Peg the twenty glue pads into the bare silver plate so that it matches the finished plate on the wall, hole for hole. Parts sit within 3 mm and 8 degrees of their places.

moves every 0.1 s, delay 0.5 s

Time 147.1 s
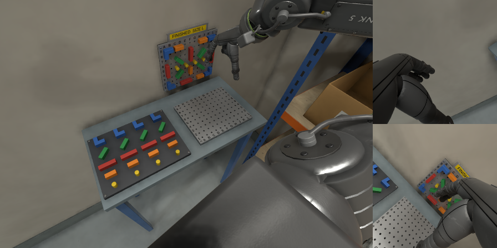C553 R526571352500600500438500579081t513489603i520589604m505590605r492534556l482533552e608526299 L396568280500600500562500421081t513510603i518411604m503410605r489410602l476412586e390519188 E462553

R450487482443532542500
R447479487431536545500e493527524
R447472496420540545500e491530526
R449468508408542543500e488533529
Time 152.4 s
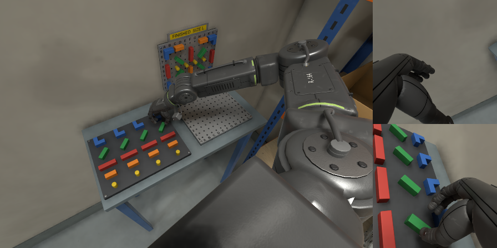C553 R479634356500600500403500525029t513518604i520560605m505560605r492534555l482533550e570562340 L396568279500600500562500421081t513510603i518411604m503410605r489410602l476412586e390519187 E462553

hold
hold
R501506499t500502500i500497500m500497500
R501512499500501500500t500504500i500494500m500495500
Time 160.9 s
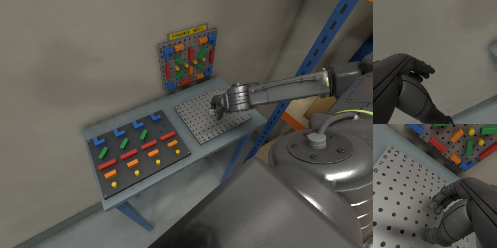C553 R531633363500600501475499597030t512518604i520561605m505560605r492534555l481534549e600552319 L396568280500600500562500421081t513510603i518411604m503410605r489410602l476412586e390519188 E462553

R469499469499474500500
R469499469499475500500
R469500469500475500500
R469501468500475500500e486509515
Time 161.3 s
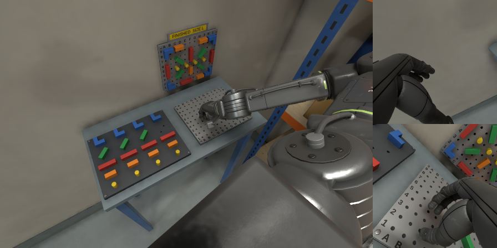C553 R521633353500600501448499586030t512518604i520561605m505560605r492534555l482533550e599553320 L396568280500600500562500421081t513510603i518411604m503410605r489410602l476412586e390519188 E462553

R470502469500474500500
R471504470500474500500
R473506472500475500500
R479508477499479500500
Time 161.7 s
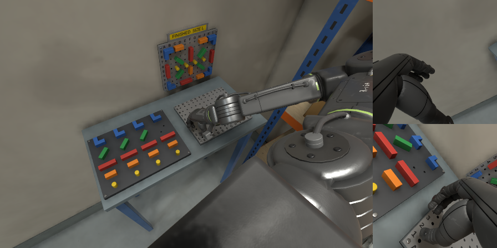C553 R511633344500600500426500567030t512518604i520561605m505560605r492534555l482533550e597556322 L396568280500600500562500421081t513510603i518411604m503410605r489410602l476412586e390519188 E462553

R484508483499484501500
R490507489500490501500
R495507493
R498504496500498500500
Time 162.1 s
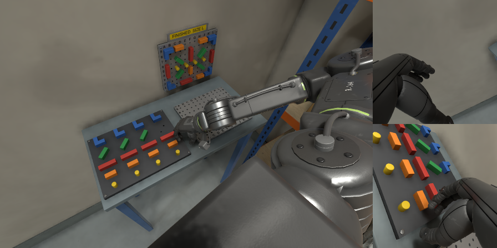C553 R502634335500600501412500547030t512518604i520561605m505560605r492534555l482533550e592559327 L396568280500600500562500421081t513510603i518411604m503410605r489410602l476412586e390519188 E462553

hold
hold
hold
R501507500t500502500i500497500m500497500
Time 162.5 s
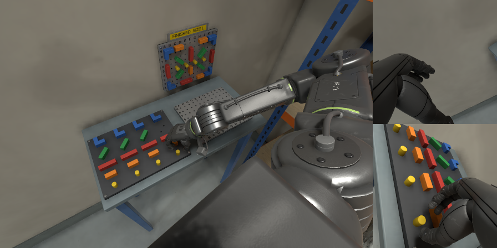C553 R496637329500600500404500527030t512518604i520561605m505560605r492534555l482533550e587562330 L396568280500600500562500421081t513510603i518411604m503410605r489410602l476412586e390519188 E462553

R501513500t500505500i500495500m500495500
R501516499i500495500m500495500
R500513499t500504500i500494500m500495500
Rt500504500i500494500m500495500
Ri500494500m500495500
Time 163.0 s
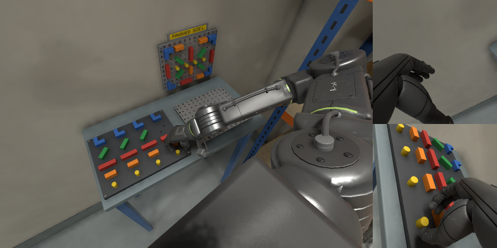C553 R495637328500600500403500526030t512518604i520561605m505560605r492534555l482533550e586562331 L396568280500600500562500421081t513510603i518411604m503410605r489410602l476412586e390519188 E462553

Rt500504500i500494500m500495500
R501500499t500504500i500494500m500495500
Rt500504500i500494500m500495500
Rt500501499i500498499m500499499
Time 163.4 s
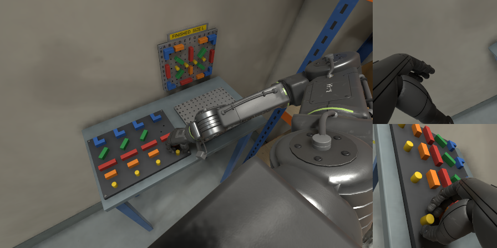C553 R495642328500600500403500526020t513523604i520556606m505555605r492534555l482533550e585564331 L396568280500600500562500421081t513510603i518411604m503410605r489410602l476412586e390519188 E462553

Rt501507498i499495498m500496498r500500499
Rt501514495i498493496m499494496r500500498l500500498
R501498499t502518494i498491496m499492496
R500495499r500500497l501500498
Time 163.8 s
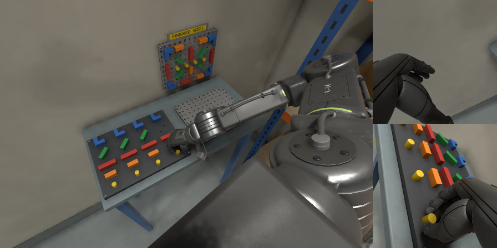C553 R495643328500600500403500526011t513526605i520549606m505550606r492534555l482533550e585565331 L396568280500600500562500421081t513510603i518411604m503410605r489410602l476412586e390519188 E462553

R500491499i498490496m500492496l501501498
R501487500r500500498
R503483502r500500498l500500498
R505480505r500500498l500500498
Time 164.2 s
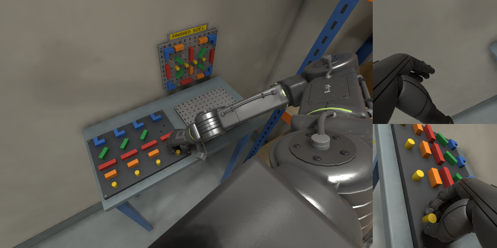C553 R495643328500600500403500526008t513527604i520548606m505548605r492534555l482533549e585565331 L396568280500600500562500421081t513510603i518411604m503410605r489410602l476412586e390519188 E462553

R510478511
R517477519r500500498l500500498
R526480529
R533484537
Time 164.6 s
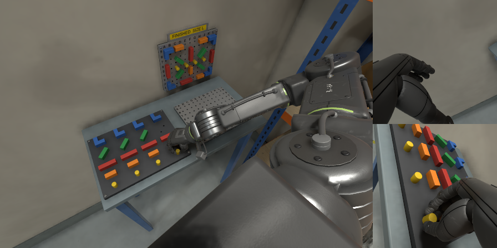C553 R495641328500600500403500526007t513528604i521547605m505548605r492534552l483534547e585564331 L396568280500600500562500421081t513510603i518411604m503410605r489410602l476412586e390519188 E462553

R538490544t502517494i497491497r500501499l500501499
R540494547
R541498548
R541499548
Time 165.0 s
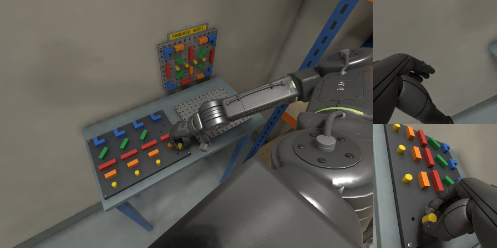C553 R498634332500600500403500526007t513528604i521547605m506548605r492533550l482534545e589560329 L396568280500600500562500421081t513510603i518411604m503410605r489410602l476412586e390519188 E462553

R542499548r500501499l500501499
R542499548
R542499548
R541499547
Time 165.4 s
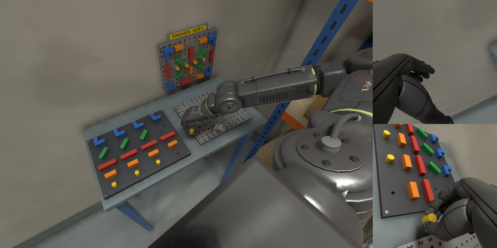C553 R509630345500600500403500526007t513528604i520548606m506548605r492534548l482534543e597555322 L396568280500600500562500421081t513510603i518411604m503410605r489410602l476412586e390519188 E462553

R540501547r499501499
R539504545
R535508540
R529513533
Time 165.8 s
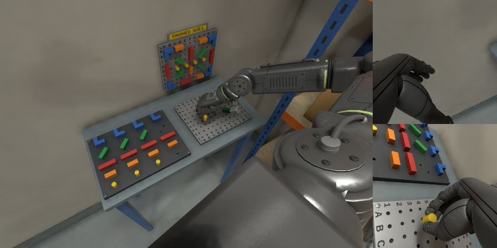C553 R523630360500600499403500526007t513528604i519548606m506548605r492535548l482535543e600553319 L396568280500600500562500421081t513510603i518411604m503410605r489410602l476412586e390519188 E462553

R522515524
R515517517
R510516510
R505514505
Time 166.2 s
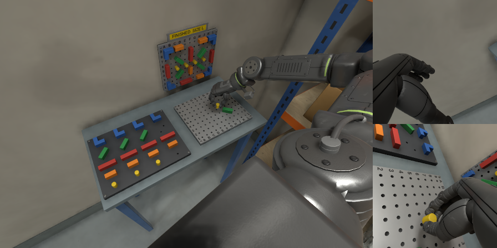C553 R536631376500600499403500526007t513528604i519548606m506548605r491536547l482535542e599553320 L396568280500600500562500421081t513510603i518411604m503410605r489410602l476412586e390519188 E462553

hold
R501504499
hold
hold
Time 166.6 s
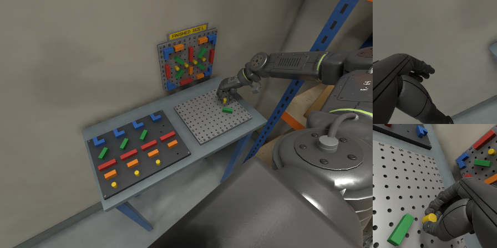C553 R544635386500600499403500526007t513528604i519548606m506548605r491536547l482535542e595556324 L396568280500600500562500421081t513510603i518411604m503410605r489410602l476412586e390519187 E462553

R500499499
hold
R500500499
R500501499
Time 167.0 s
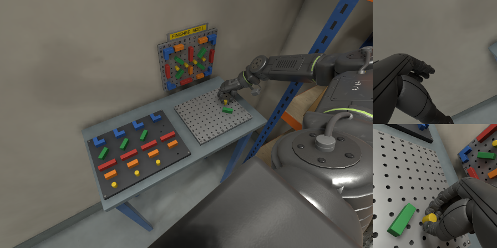C553 R545639387500600500403500526007t513528604i519548606m506548605r491536547l482535542e593557325 L396568280500600500562500421081t513510603i518411604m503410605r489410602l476412586e390519187 E462553

R500503499501500501500
R500505499
R500506498
R500507498500500500500
R500507498
R500505499
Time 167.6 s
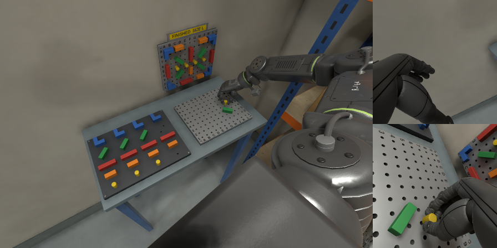C553 R546640387500600500403500526007t513528604i519548606m506548605r491536547l482535542e593557325 L396568280500600500562500421081t513510603i518411604m503410605r489410602l476412586e390519187 E462553

hold
hold
hold
R500499499t501512496i499493498m499495498
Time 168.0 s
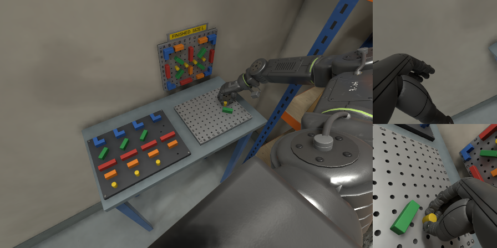C553 R546642387499600500403499526007t513528604i519548606m506548605r491536547l482535542e593558326 L396568280500600500562500421081t513510603i518411604m503410605r489410602l476412586e390519187 E462553

Rt500504499i500498499m500498499
Rt500499500i500501500m500501500
R500498499t500498500i500501500m501502500
R500495499t500498500i499502500m500502500
R500491499t500498500i499503500m500503500
R500486499t500494500i500509500m500507500r500500501l500500501
R499483498t500492500i500511500m500510500r500499503l500499503
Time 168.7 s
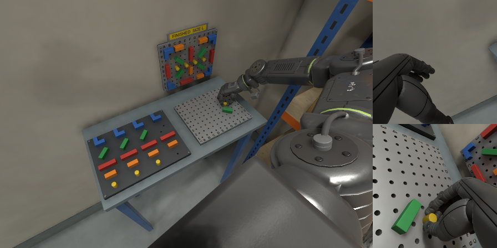C553 R546643387499600500403499526008t512527604i520548606m505549605r491536547l482535542e592559326 L396568280500600500562500421081t513510603i518411604m503410605r489410602l476412586e390519188 E462553

R498483496t500494500r500498506l501498505
R495485493i500504499r500500504l500499503
R488487488r500500502l501499504
R481488482i501500500r500500502l501499503
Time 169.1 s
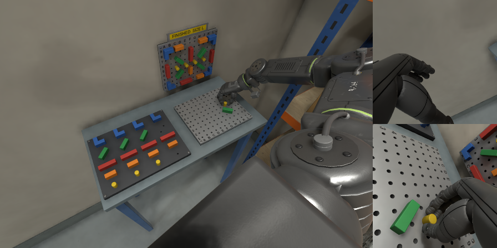C553 R546641387499600500403499526014t512525604i519551606m506551605r491536547l482535542e593558326 L396568280500600500562500421081t513510603i518411604m503410605r489410602l476412586e390519187 E462553

R472489472
R463491464
R456494457r500500502l500500501
R452497453
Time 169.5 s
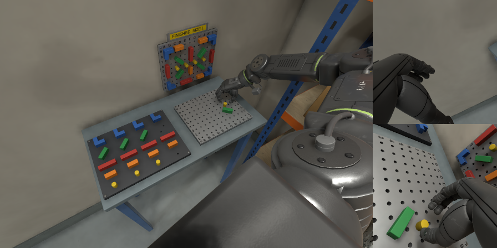C553 R545636386499600500403499526030t512518604i519560605m506561605r491535552l482534546e594556324 L396568280500600500562500421081t513510603i518411604m503410605r489410602l476412586e390519187 E462553

R450498452
R450498451
R449499451
R449499451
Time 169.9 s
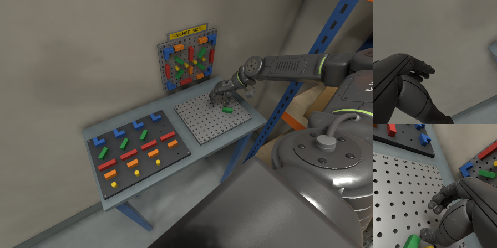C553 R535633378500600501403500526030t512518604i520561606m506561605r491534553l482533549e597554322 L396568280500600500562500421081t513510603i518411604m503410605r489410602l476412586e390519187 E462553

R449499451
R450499452
R450499452e474516520
R450499452e469518522
